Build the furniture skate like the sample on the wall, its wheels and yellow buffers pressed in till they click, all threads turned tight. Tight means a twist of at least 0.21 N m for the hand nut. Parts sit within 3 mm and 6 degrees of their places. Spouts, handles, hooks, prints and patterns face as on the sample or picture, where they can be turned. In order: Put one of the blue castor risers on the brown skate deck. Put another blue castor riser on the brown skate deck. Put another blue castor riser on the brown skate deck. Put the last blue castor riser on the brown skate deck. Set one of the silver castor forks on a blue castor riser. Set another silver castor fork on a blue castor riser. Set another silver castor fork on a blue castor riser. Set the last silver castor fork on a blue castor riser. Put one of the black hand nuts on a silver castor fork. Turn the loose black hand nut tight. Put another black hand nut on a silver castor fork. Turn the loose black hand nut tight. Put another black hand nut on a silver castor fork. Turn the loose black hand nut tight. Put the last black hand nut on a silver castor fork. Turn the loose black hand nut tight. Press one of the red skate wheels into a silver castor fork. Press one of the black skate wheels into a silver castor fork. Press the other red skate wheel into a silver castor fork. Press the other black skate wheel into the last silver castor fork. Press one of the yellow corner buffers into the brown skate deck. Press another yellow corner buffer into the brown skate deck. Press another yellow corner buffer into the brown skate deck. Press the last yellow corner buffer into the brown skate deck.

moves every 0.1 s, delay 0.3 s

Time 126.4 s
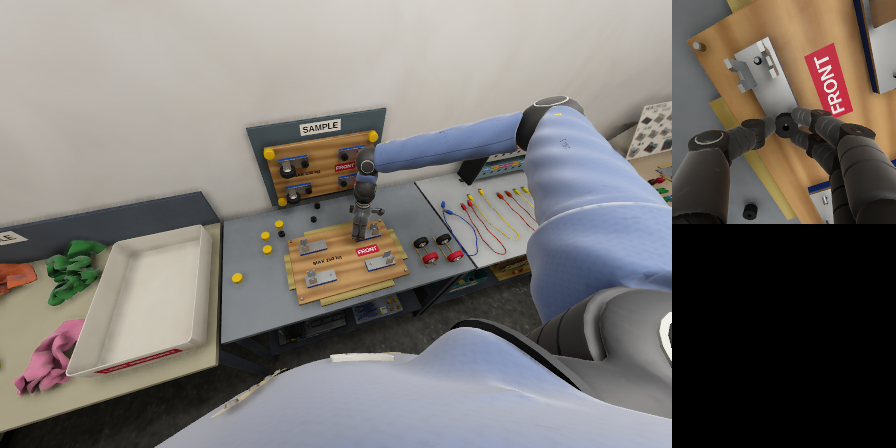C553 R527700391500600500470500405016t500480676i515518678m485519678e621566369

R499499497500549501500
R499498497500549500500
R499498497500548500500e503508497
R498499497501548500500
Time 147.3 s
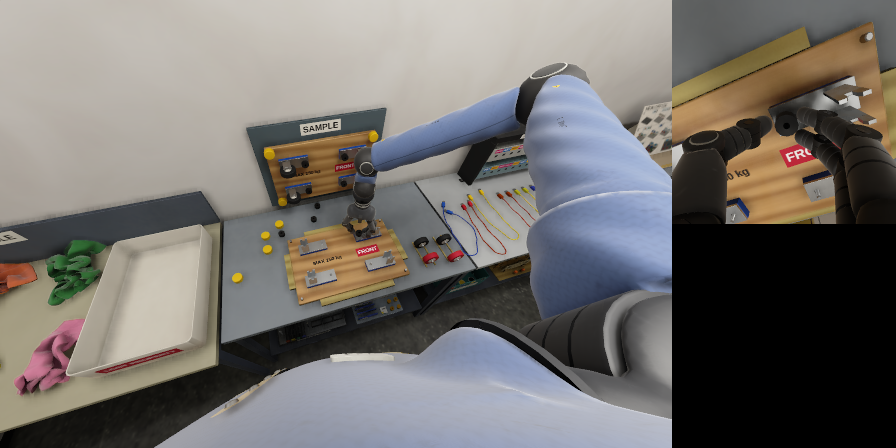C553 R526700391500600500600500492028t500474676i515525678m485525678e614553374

R501500498500451500500
R500500498500452499500
R500500498500467499500
R500499499500487500500
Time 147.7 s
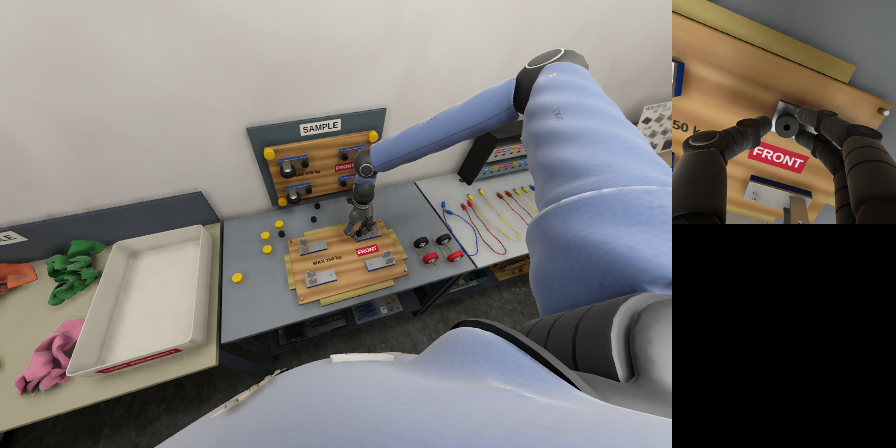C553 R526700390500600500578500562028t500474676i515525678m485525678e610547375

hold
hold
R499498499500501500500t500502500i500497500m500497500
R499498499500503500500t500505500i500495500m500495500e506509498
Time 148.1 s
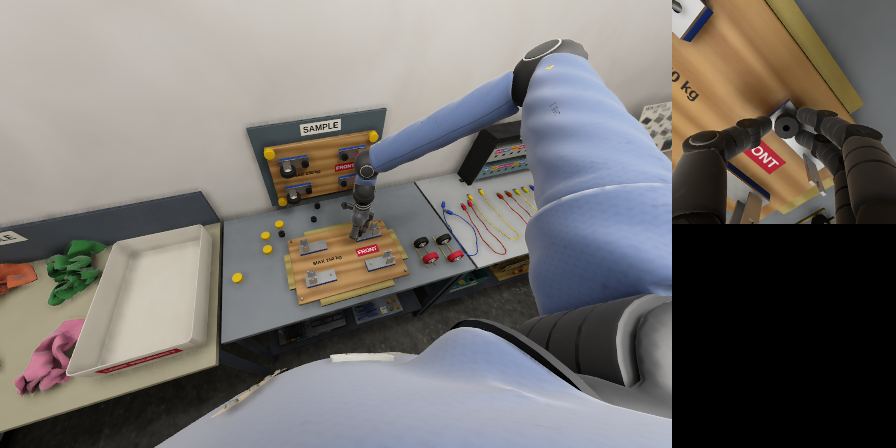C553 R526701390500600500548500588028t500474676i515525678m485525678e607544376

R499498499500507500500i500495500m500495500e511518496
R499499499500513500500t500505500i500495500m500499500
R499499499500524500500t500499500i500495500
R499498500500535500500t500503499i500497499m500496499
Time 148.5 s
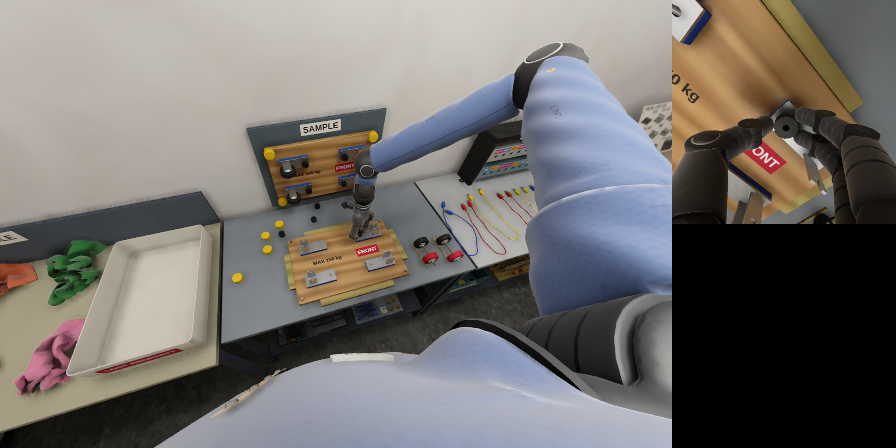C553 R526701390500600500551500586023t500477677i515522678m485523678e608545376

R499499499500543500500t500511496i500493497m500490497
R499499499500547500500t500519492i500489495m500484495
R499499499500548500500t500520491i500487494m500484494e506513497
R499498499501549500500t500520492i500486495m500484494
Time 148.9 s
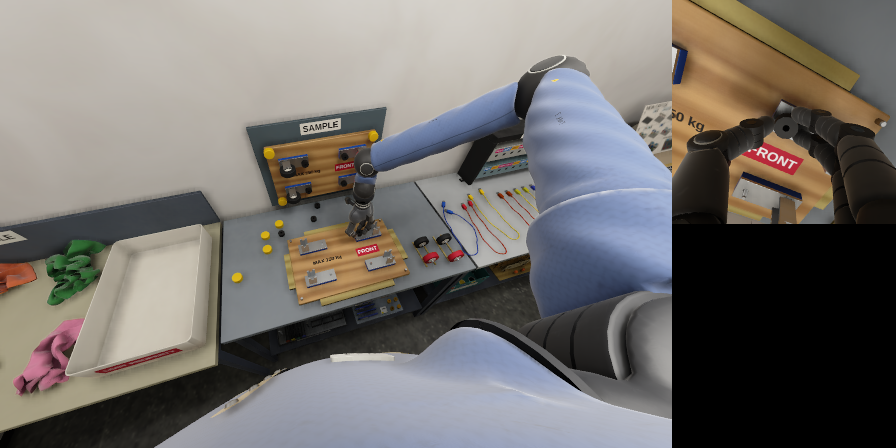C553 R526700391500600500582500558019t500478677i515518678m485522678e612550375

R499498499501549500500
R500498499500549501500e509513495
R500498498500549501500
R500498498500550500500
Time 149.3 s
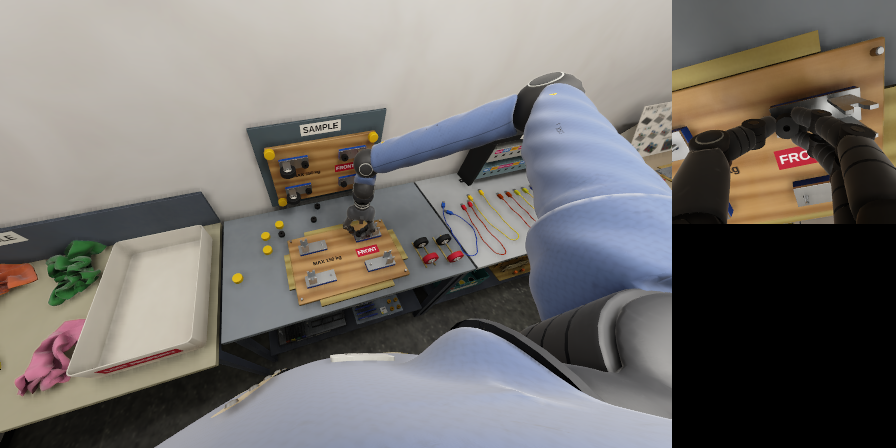C553 R526701391500600500599500488016t500480676i515517677m485520678e615556373

R499498498500549500500
R499498498500549500500e506512496
R499498498501549500500
R499498498501549500500e506510496
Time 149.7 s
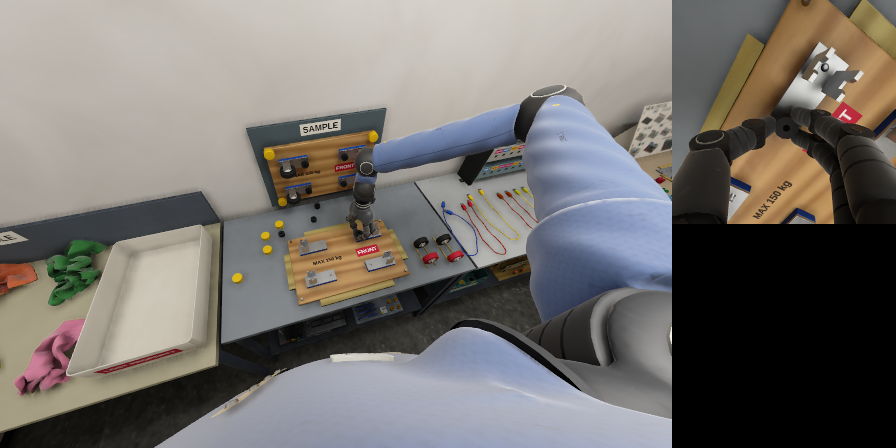C553 R526701391500600500565500424016t500480676i515517678m485520678e618562371

R499498498500549501500
R499498498500549501500
R499498498500549500500e505510496
R498498498500545500500e500501500
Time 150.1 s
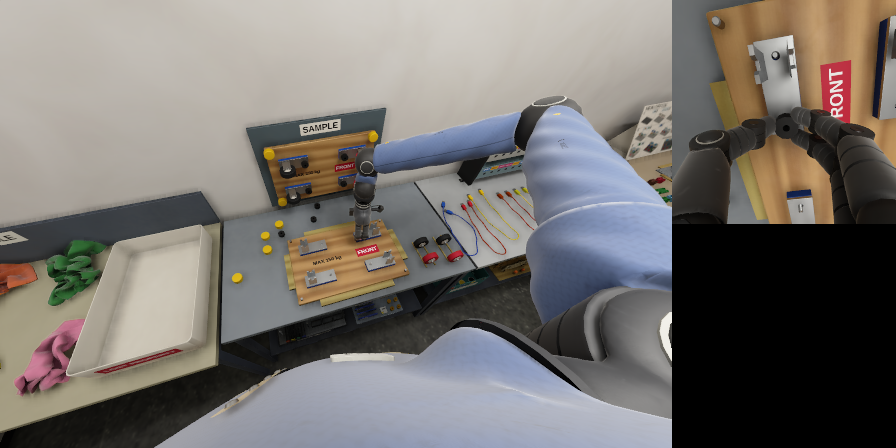C553 R526701391500600500497500400016t500480676i515517678m485520678e620566370

R498498498501539500500
R498498498501534500500e503504498
R498498499500533501500
R498498499500533501500
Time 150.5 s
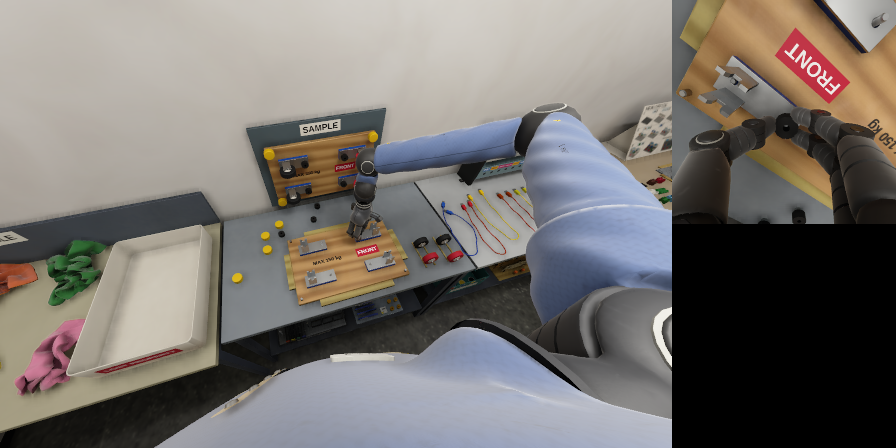C553 R527701391500600500433500426016t500480676i515517678m485520678e621570368

R498498499500533500500e502506498
R498498499500533500500
R498498499501533500500
R498498499501533500500
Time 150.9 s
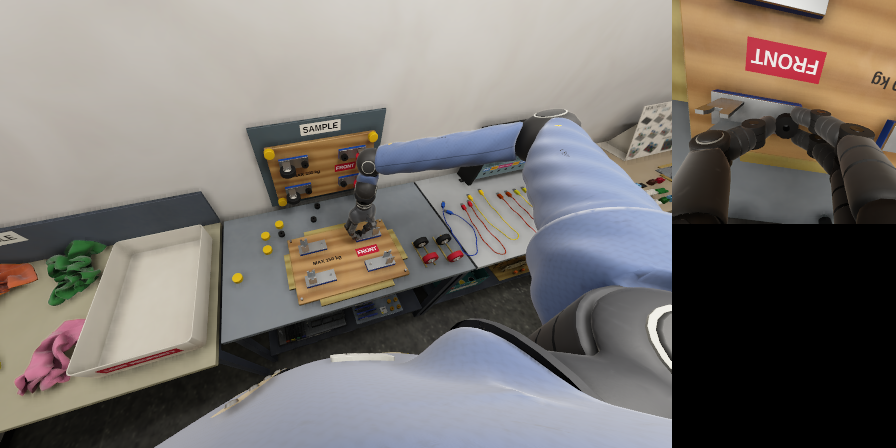C553 R527701391500600500406500467016t500480676i515517678m485520678e623572367

R498498499500533500500e502505498
R498498499500533500500
R498498499501533500500
R498498499501533500500
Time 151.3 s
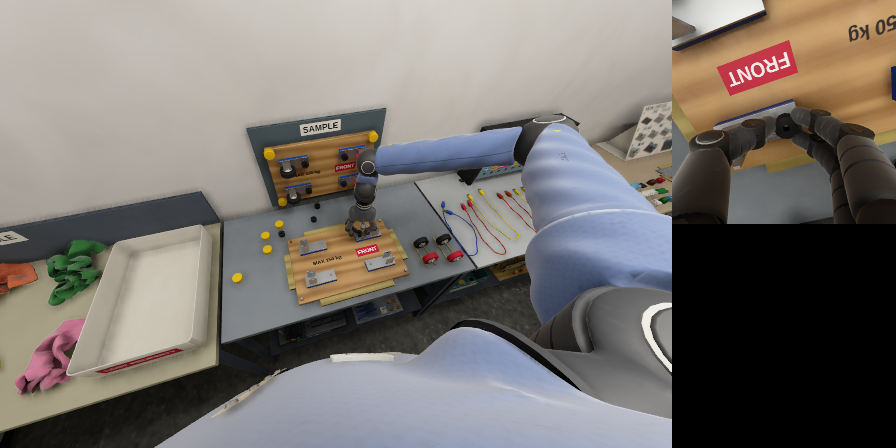C553 R527701391500600500401500517016t500480676i515517678m485520678e623575367

R499498500500533501500e501505498
R499498500500533501500
R499498499500533500500e500499500
R499498500500528500500
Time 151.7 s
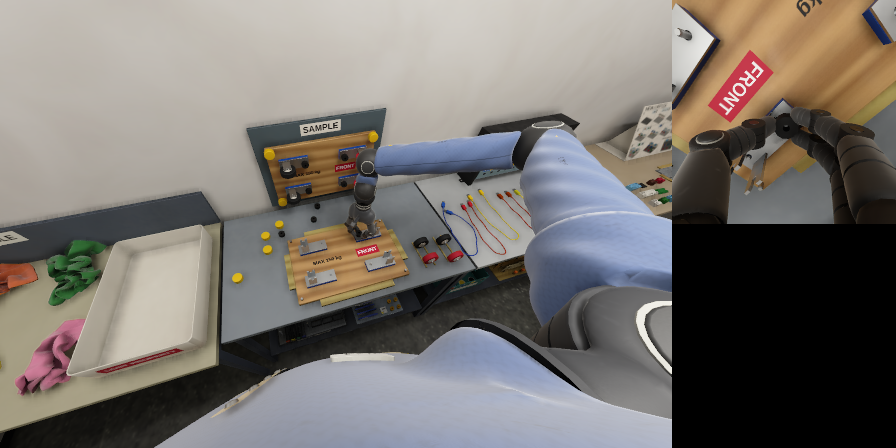C553 R527701390500600500421500562016t500480676i515517678m485520678e624578366

R499498500501519500500
R500498499500495500500
hold
hold
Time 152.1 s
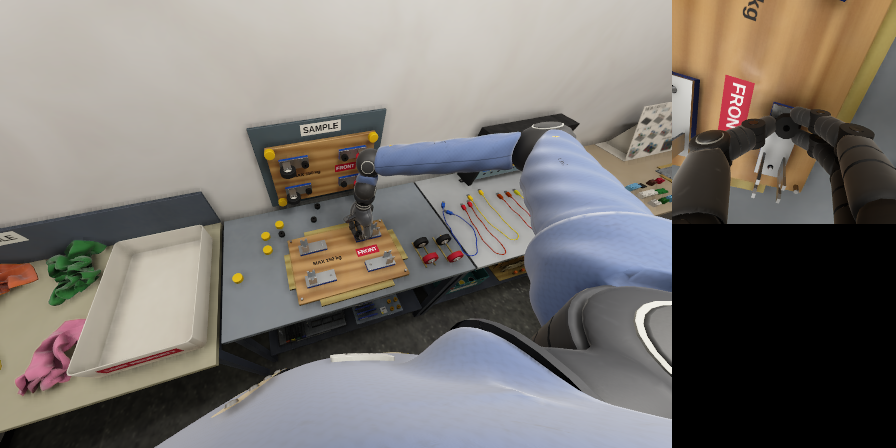C553 R526701390500600500454500589016t500480676i515517678m485520678e624578365

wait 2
R499499499t500514494i500491496m500489496
Rt500504499i500497499m500497499
Rt500499500i500501500m500501500
Rt500498500i500502500m500502500
Rt500497500i500503500m500503500
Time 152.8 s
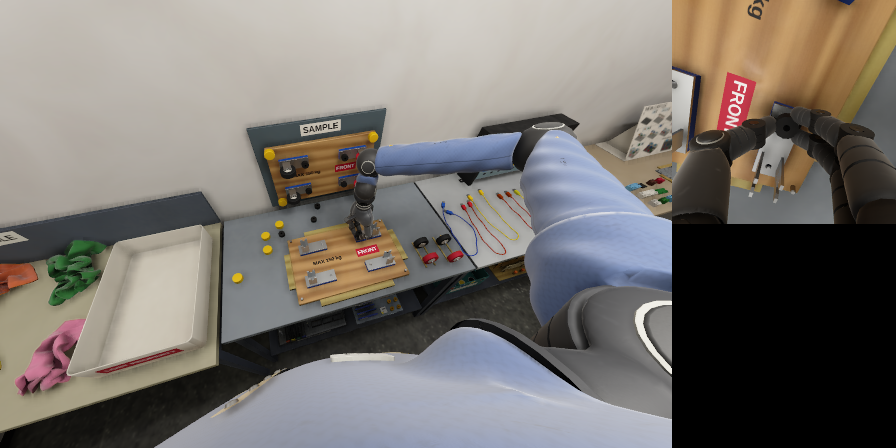C553 R526701390500600499447500585016t500480676i515518678m485520678e624579365

R500498499t500496500i500505500m500504500
R500496499t500486500i500516500m500514500
R498493500501499500500t500488500i500517500m500511500
R492484505502493501500i500512500
R485478512504486502500i500503500m500502500
R477483520507478503500e495491505
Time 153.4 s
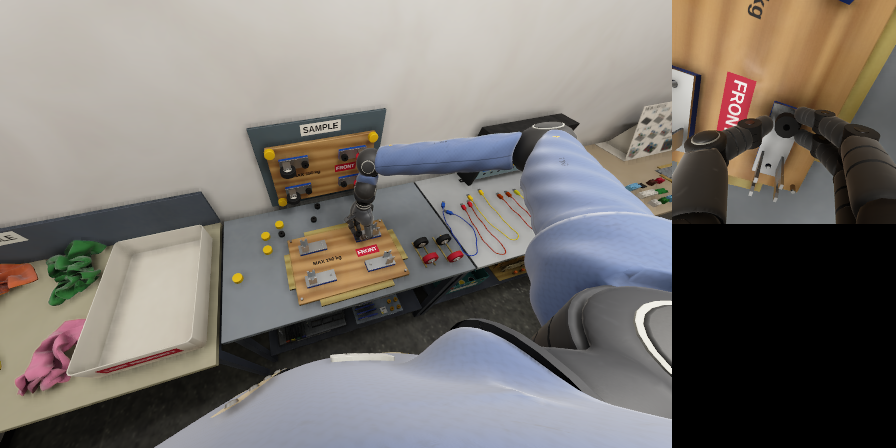C553 R527701390500600499447500585030t500473677i515524678m485526678e624578365

R471493526509473504500i500498500e491494506
R469499529510471504500
R469502530511471503500
R470503529512471502500
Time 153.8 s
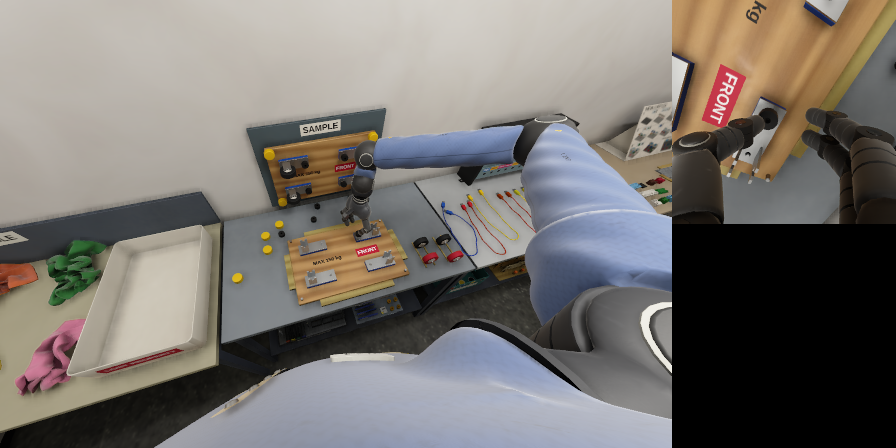C553 R520694396496600505431494572047t500464677i515535678m485534678e622575367

R470503528514471501500e490501505
R470503528514471501500
R469503528515472500500
R471506528516473499500
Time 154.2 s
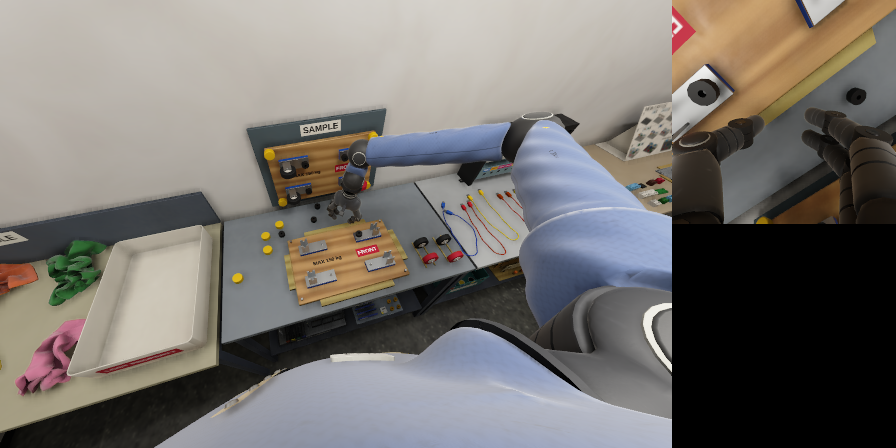C553 R507696409487598516408482535047t500464677i515534678m485534678e617575370

R470508528516473498500e487505505
R470509529516475498500e486505505
R471510530516477498500e484506505
R477509524514482498500
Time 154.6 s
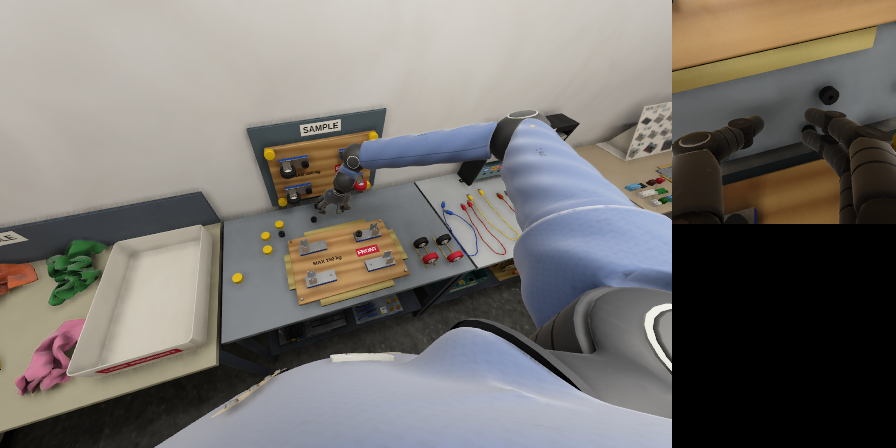C553 R494698422478593529403480489047t500464677i515534678m485534678e611576373

R484505517510488499500
R492502508506494500500
R498499502503498500500
hold
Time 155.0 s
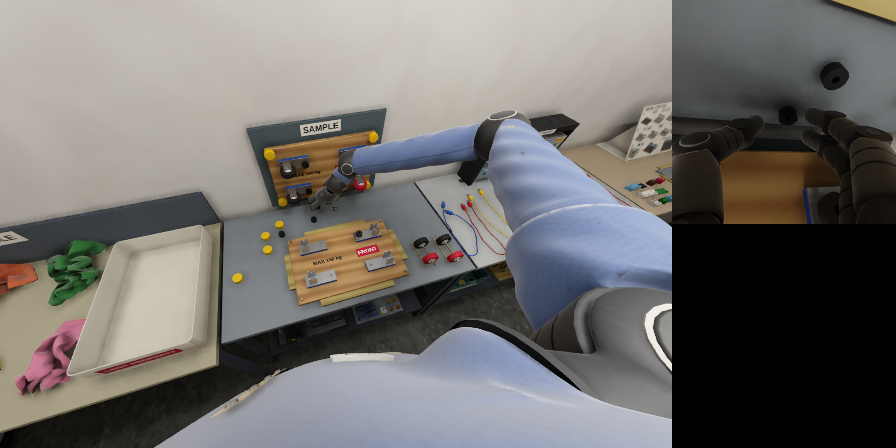C553 R482702435470587539412490454047t500464677i515534678m485534678e603577375

hold
hold
hold
R499499498
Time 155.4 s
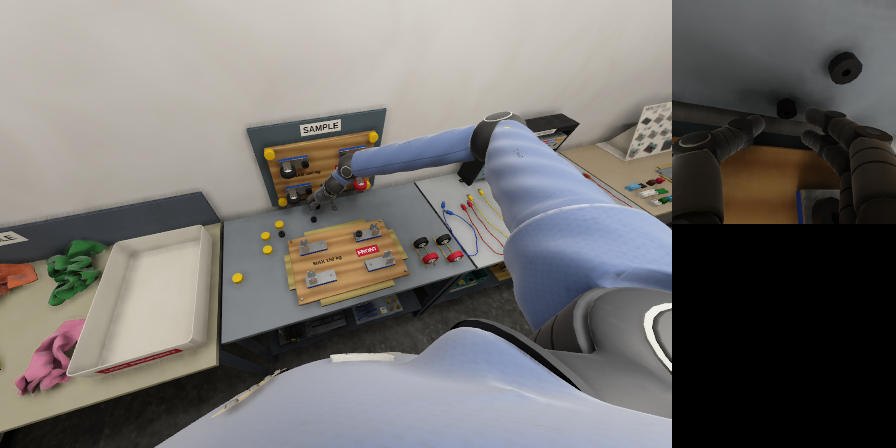C553 R480703437468585542415493449047t500464677i515534678m485534678e602578375

R499500498
hold
hold
R499498499
hold
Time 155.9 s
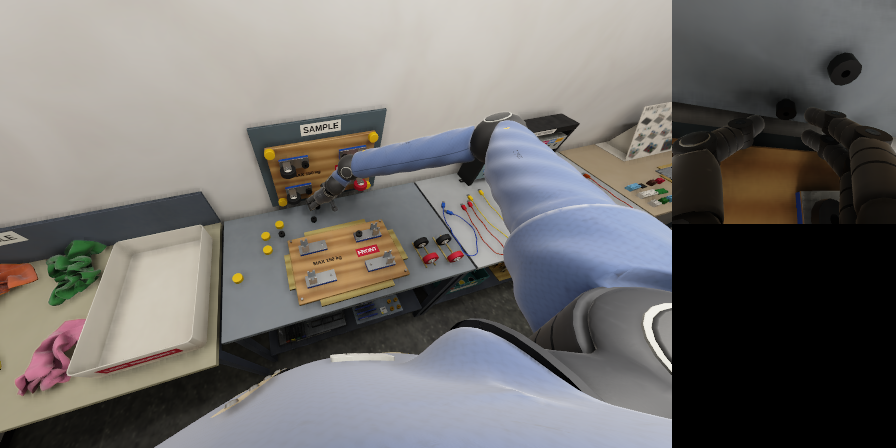C553 R480704437468585542414493449047t500464677i515534678m485534678e602578375

R497501501t500502500i500499500m500498500
R494507504t500509498i500494499m500493499
R492511504t500503499i500498499m500497499
R493513503t500510497i500492498m500492498
R496509502500500501500t500498501i500501501m500502501
R498503500i500501501m500502501
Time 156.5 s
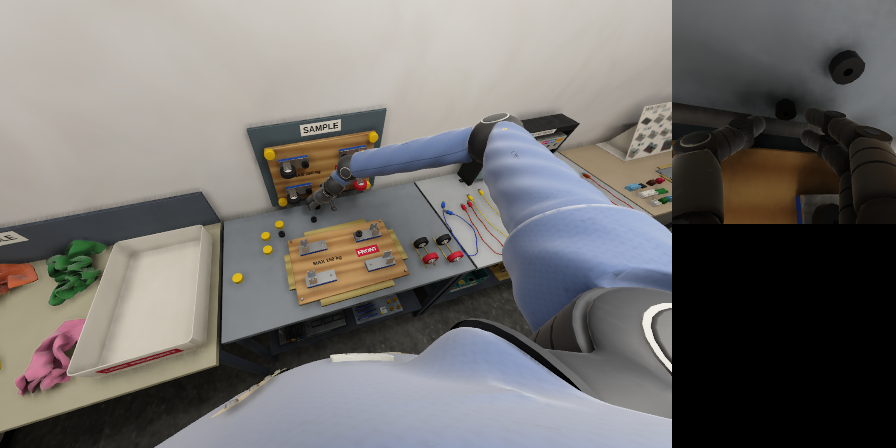C553 R479705439468585542414493449043t500467676i515533678m485532678e600579376

R500499499500500500500t500495502
hold
hold
Rt500508500i500492500m500491500
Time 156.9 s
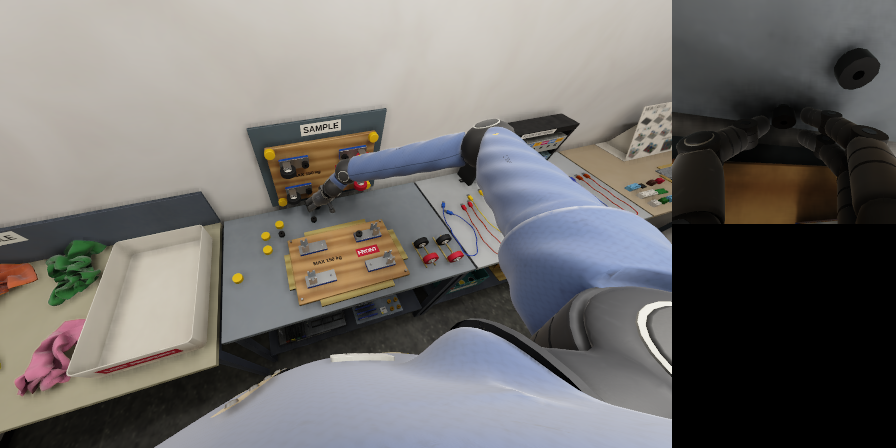C553 R477709440467585542415492449037t500470676i515530678m485529678e598582376

Rt500502500i500499500m500499500
Rt500506498i500496499m500496499
Rt500505500i500495500m500495500
Rt500504500i500496500m500495500
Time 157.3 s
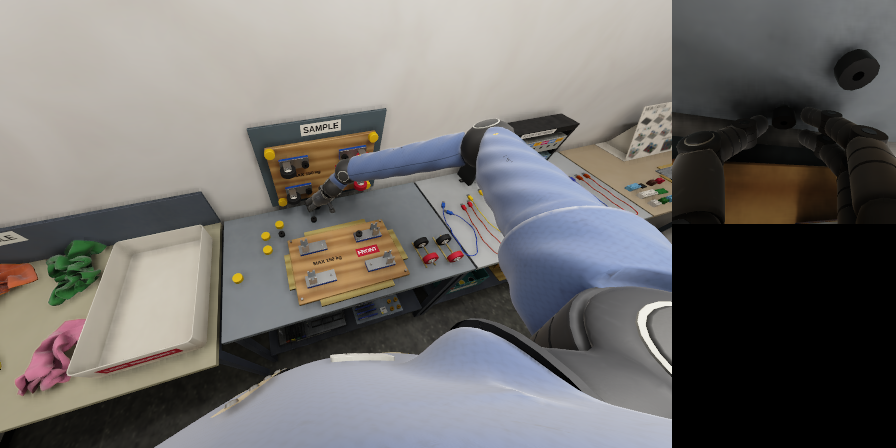C553 R477710440467585542415492449034t500471677i515528678m485527678e598582376

Rt500503501i500496501
Rt500500501i500500501m500499500
Rt500505499i500496499m500496499
Rt500509497i500493498m500493498
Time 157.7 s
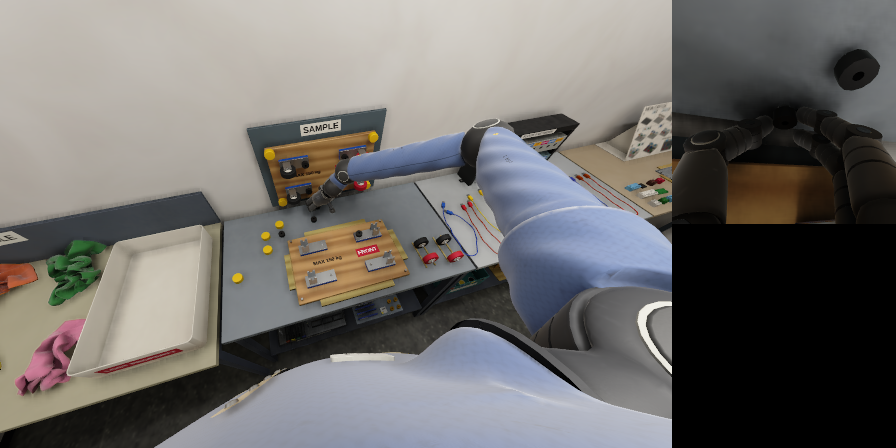C553 R477710440467585542415492449025t500476676i515524678m485523678e598582376

Rt500512495i500490496m500491497
Rt500510496i500490497
Ri500488496m500495499
R499497499t500507498
